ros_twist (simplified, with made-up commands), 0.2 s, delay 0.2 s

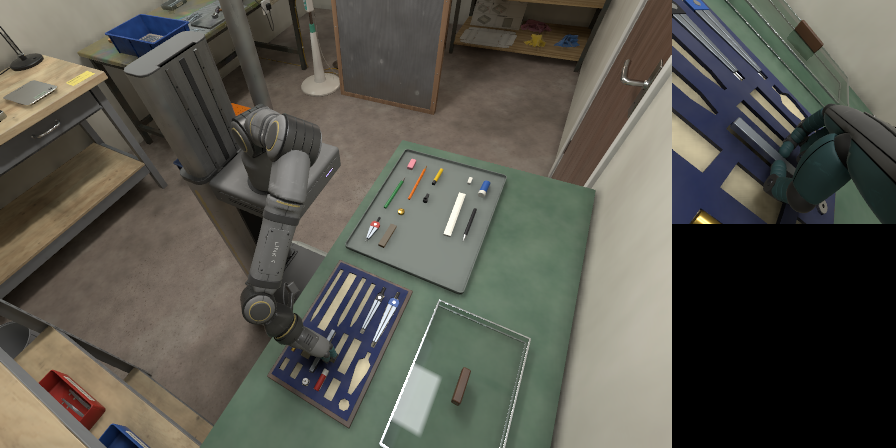R 410 -340 18, 1 2 -100, 100 -3 1, 0, tips 15 29 90, 16 47 91, 6 37 55. Base. Camera 628 -493 799, -37 49 -79, 87 49 -11

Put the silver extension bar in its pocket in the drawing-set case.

twist: {linear: {x: 0.000, y: 0.000, z: -0.006}, angular: {x: 0.00, y: 0.00, z: 0.00}}
gripper: {position: 0.000}
thumb: {thumb_x: 0.001, thumb_y: -0.011, thumb_z: 0.007}
index: {index_x: -0.003, index_y: 0.012, index_z: 0.009}
middle: {middle_x: 0.000, middle_y: 0.000, middle_z: 0.000}
cmd_vel: {linear: {x: 0.000, y: 0.000}, angular: {z: 0.00}}
